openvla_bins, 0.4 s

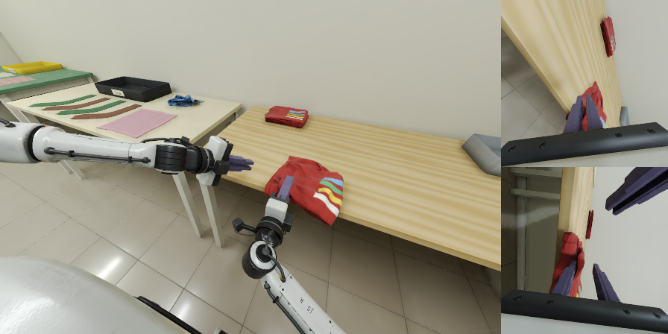R 122 60 554, 41 -52 75, 4 -81 -58, 41. L -8 -8 571, 64 5 76, 40 -87 -28, 9. Base. Head 24 40. Camera 448, 0 -77 -64

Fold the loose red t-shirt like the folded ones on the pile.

133 121 136 128 128 128 81 128 128 128 128 128 128 19 128 128 128 128 128
